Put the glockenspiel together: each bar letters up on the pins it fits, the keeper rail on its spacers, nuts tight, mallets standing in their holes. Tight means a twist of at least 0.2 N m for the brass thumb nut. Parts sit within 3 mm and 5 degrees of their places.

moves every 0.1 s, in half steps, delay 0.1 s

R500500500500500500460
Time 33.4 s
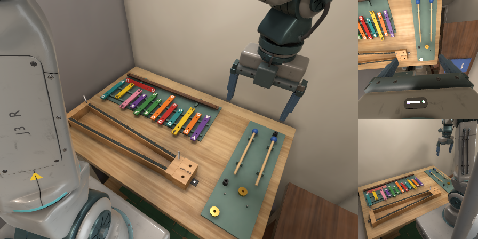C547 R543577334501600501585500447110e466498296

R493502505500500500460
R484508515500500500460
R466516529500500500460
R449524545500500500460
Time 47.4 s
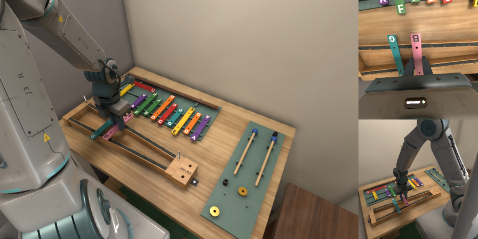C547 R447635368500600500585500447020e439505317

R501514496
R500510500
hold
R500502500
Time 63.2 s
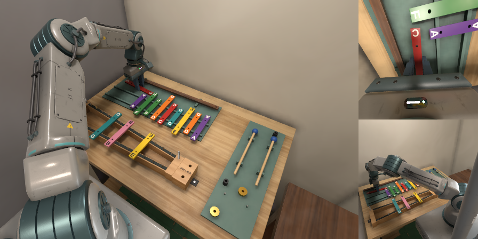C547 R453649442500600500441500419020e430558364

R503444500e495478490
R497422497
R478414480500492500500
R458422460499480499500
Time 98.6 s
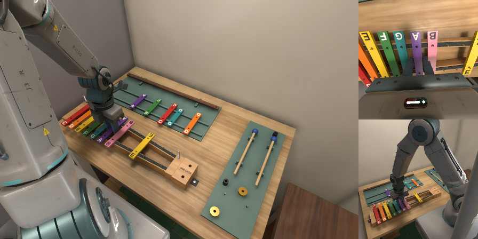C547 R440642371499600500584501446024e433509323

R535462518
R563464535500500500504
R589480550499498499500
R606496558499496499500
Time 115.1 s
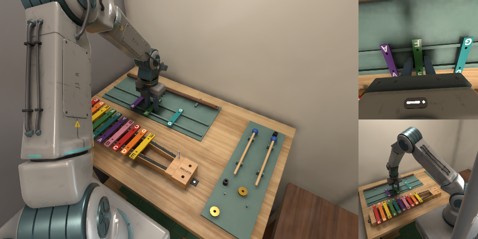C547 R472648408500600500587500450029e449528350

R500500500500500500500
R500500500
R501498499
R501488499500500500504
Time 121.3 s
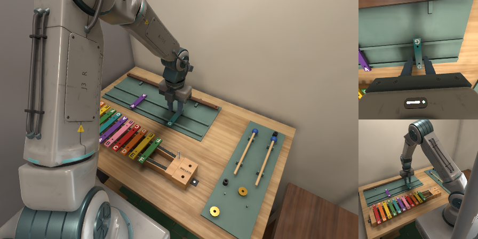C547 R496640393500600500587500450029e460520342

hold
hold
R501512499
R501524499500502500500
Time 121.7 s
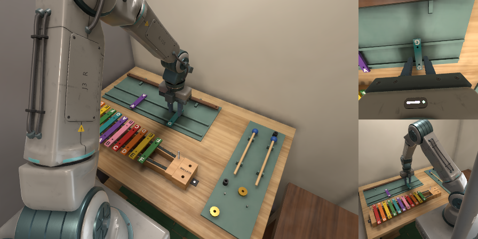C547 R496641393500600500587500450029e461520342

R501536499
R499538499
R499528499
R500512500500500500484
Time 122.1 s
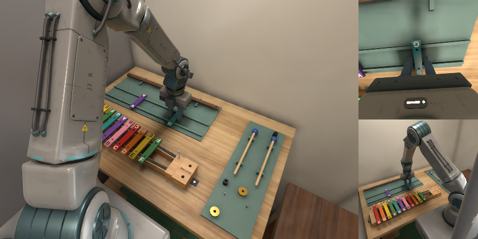C547 R496647393500600500586500449029e462523345

hold
hold
hold
R500496500
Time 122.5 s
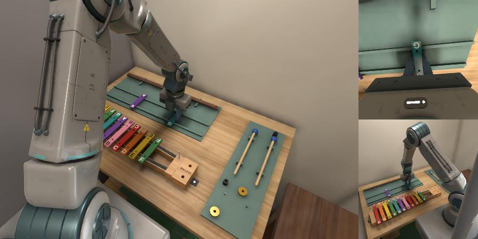C547 R496649393500600500586500449020e462524346

R500486500
R501470499500500500504
R498444493
R495428482
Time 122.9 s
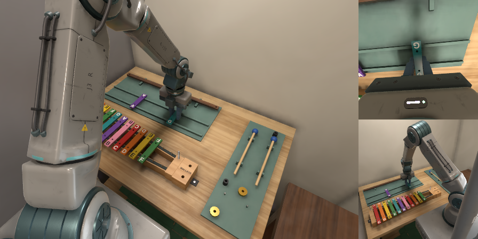C547 R496645393500600500586500449020e462522344

R484440443
R474466404
R468486383500502500500
R467496379499504501500
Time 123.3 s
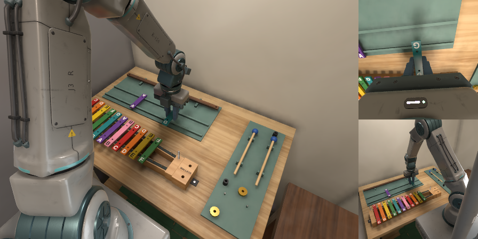C547 R493634378500600501586500449020e459512332

R467500379497504500500
R468500386
R472502402500502500500
R479508422
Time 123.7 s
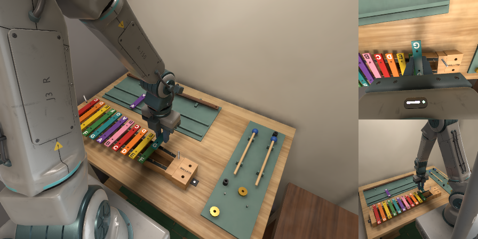C547 R486634353500600500585500447020e457503315

R487514451
R493518478
R498516493
R500510497
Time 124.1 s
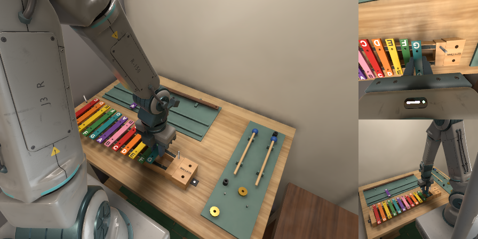C547 R483637344500600500585500447020e458501310

R500504500
hold
hold
R500500500
hold
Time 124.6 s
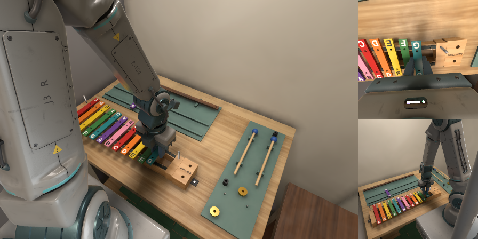C547 R483638344500600500585500447020e459501312

hold
R500502500
R500504500
R501508499497502500500
R501510499
R501512501500500500500e498508514
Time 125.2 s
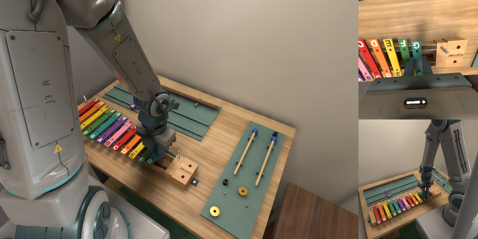C547 R483639344500600500584500446020e459502313

R500512500
R500510500
R500510500
R500508500
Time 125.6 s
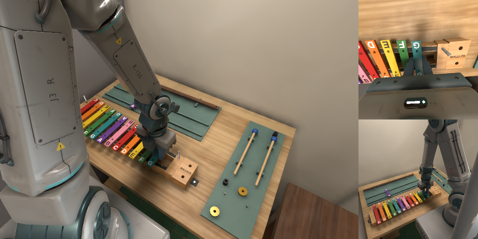C547 R484642344500600500584500446020e459503316

hold
R500502500
hold
hold
R500500500
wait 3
R500500500500500500510
R500500500500500500504
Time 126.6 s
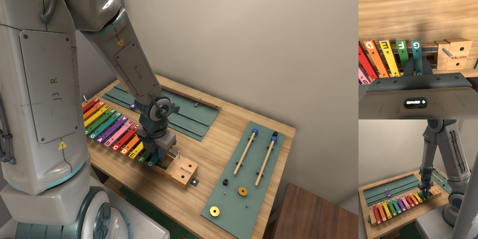C547 R484642344500600500584500446020e459504317

hold
hold
R500496500
R500484500
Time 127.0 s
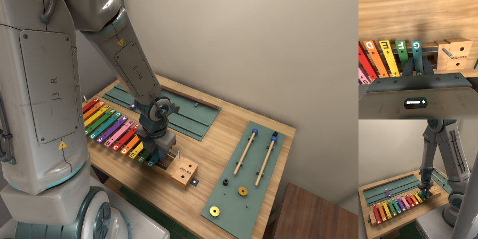C547 R483643344500600500584500446024e459504317

R498472509
R490460529
R480460558500500500505
R466474598
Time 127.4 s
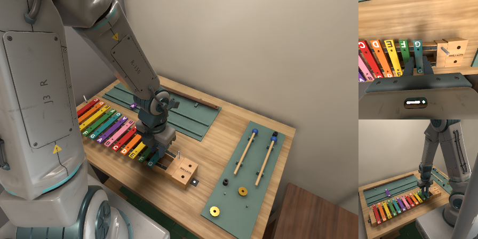C547 R483637345500600499584500446021e457502313

R458494613
R458502616500498500500
R457502614
R457500614501498501500
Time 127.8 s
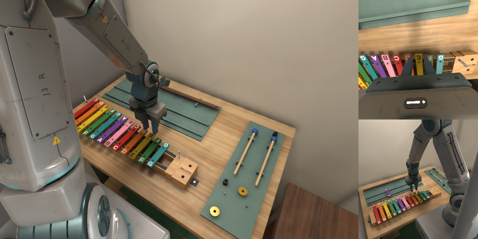C547 R475634368500600499585499447029e450505321

R457500614503496500500
R458500613
R458502613e469548558
R459502611501498501500e472552558
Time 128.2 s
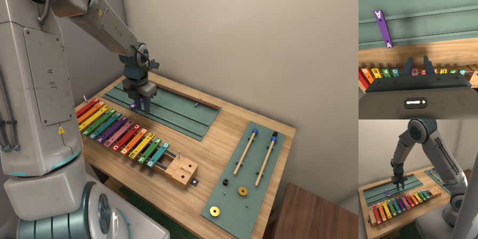C547 R465634392500600500586499449029e444513333

R463506601
R470518581
R482528553
R493528526
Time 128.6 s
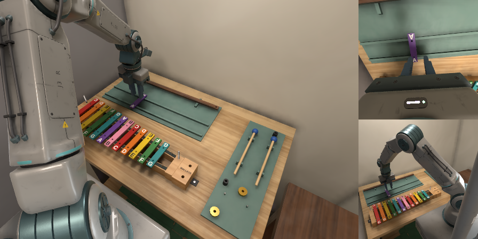C547 R456636413500600500586500450029e440525345

R497522506
R500512500
R500506500
hold
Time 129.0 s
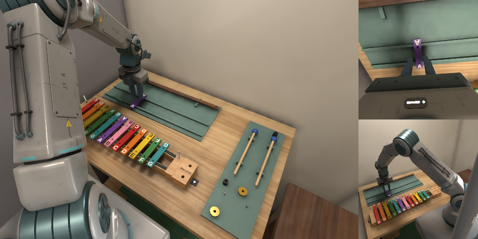C547 R455640417500600500586500450029e439529349

hold
R503510500
R503522500499500499500
R501530501
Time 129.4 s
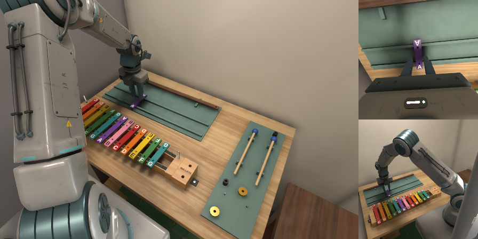C547 R455641417500600500586500450029e439529349

R501528501
R501518499
R500508500500500500484
hold
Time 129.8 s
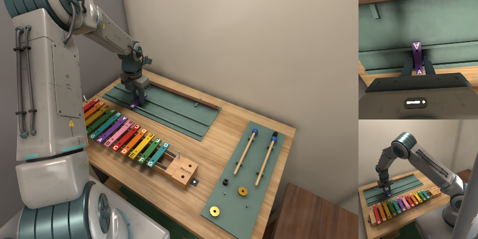C547 R456647417500600499586499450029e439532352

hold
hold
R500498500
R500488500500500500504
R501474499
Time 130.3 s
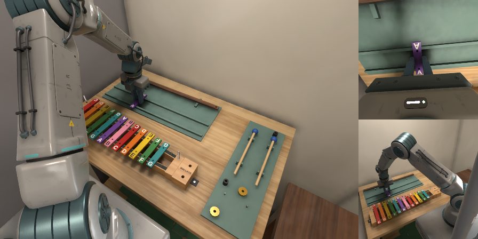C547 R455647417500600499586499450020e439532352

R504450493
R509436481
R523448448
R536470414
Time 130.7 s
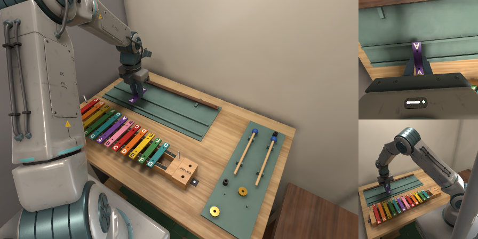C547 R457636414501600500586499450020e440526347

R546486398
R548494393500502500500
R547500391
R547500391499502501500e523460448
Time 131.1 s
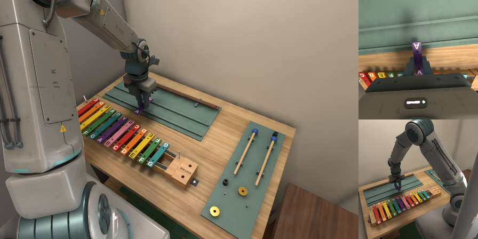C547 R467634392500600500586500449020e445515335

R548498393
R548498393
R547498391499502499500
R547498391
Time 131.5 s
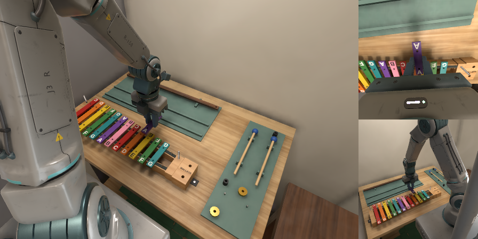C547 R477634369500600500586500448020e451507323

R545500396500502500500
R543500401
R537500417
R529502435
